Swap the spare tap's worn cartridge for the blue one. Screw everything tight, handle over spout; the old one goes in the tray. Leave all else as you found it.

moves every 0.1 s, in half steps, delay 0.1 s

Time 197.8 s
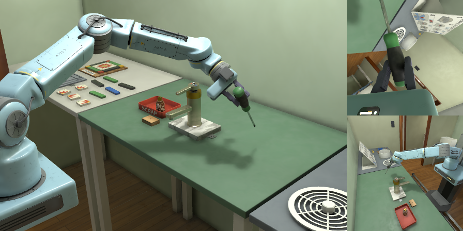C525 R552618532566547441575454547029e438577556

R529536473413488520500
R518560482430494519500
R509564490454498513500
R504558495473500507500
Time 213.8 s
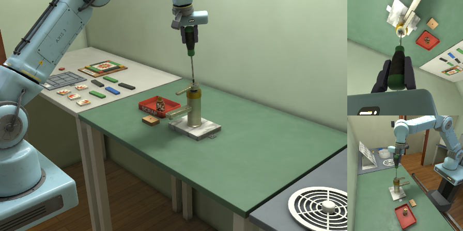C525 R506590587509599513404505526029e442534525

R505508512504604507500
R507508511504604507500
R510508509504604507500
R510508507504608507500
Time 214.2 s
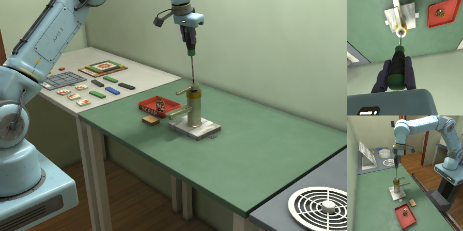C525 R508589589513599509449499586029e439537531

R511508505504610507500
R513508504504612507500
R515508500504614507500
R514508496506612508500
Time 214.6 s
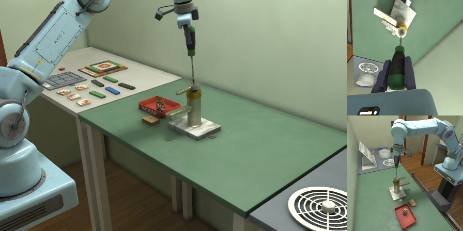C525 R510589590514599502531494595029e440545538

R512508493506612508500
R513508491504616507500
R509510490504612507500
R508510486506614508500
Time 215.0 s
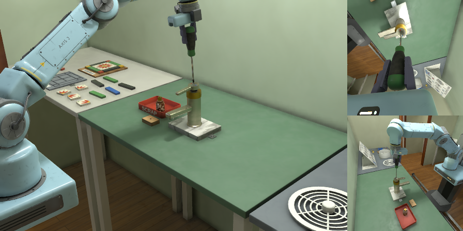C525 R513589589509600498592492539029e445553540

R505510485506616508500
R502510486504616507500
R498510487504614507500
R496510486504616507500
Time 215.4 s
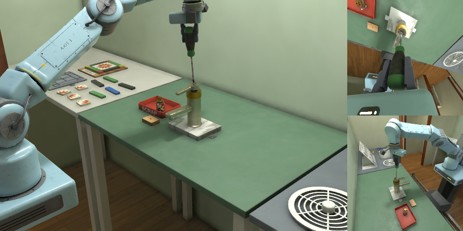C525 R513589585502600499583498445029e447555540

R493510488504610507500
R492510491504604507500
R492508493502588507500
R493504496501562504500e481502513
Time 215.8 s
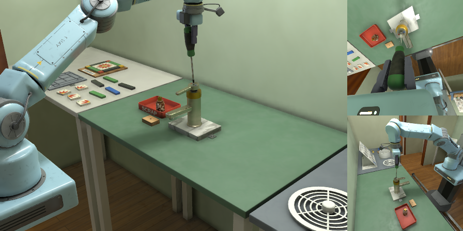C525 R512589583498600504527504404029e443553541

R496498499499532502500
R500492500498498499500
R504488501498466499500
R507492504497432497500
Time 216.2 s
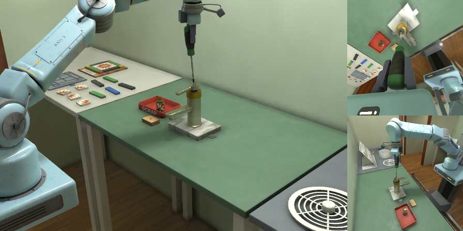C525 R512588583498600503532503405029e444553541

R508498509495408496500
R507498511495398496500
R507498511495396494500
R502498513495392494500
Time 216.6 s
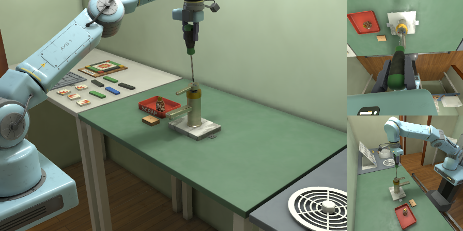C525 R514588585502600498588498452029e449556539

R498498514493394494500
R498500512493390494500
R494498513493388494500
R490500512493388494500
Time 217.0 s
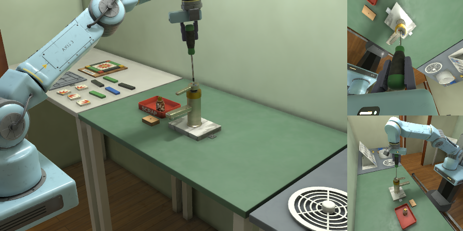C525 R513587588508600497594493533029e447554540

R489500509493388494500
R488500507493388496500
R486500504493386494500
R487500502493386494500
